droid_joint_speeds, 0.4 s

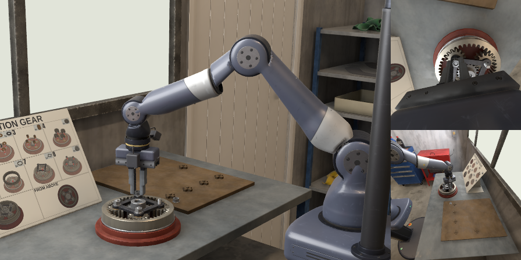R joints -26 54 60 0 67 93, 573 252 90, 0 -1 -100, -92 -40 1, 16. Torso joints 542. Base. Camera -532 1414 673, 60 -76 -25, -78 -62 2

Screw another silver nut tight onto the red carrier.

[0.01, -0.01, 0.01, 0.02, -0.02, 2.07, 1.00, 0.000, 0.000, 0.000, 0.000]
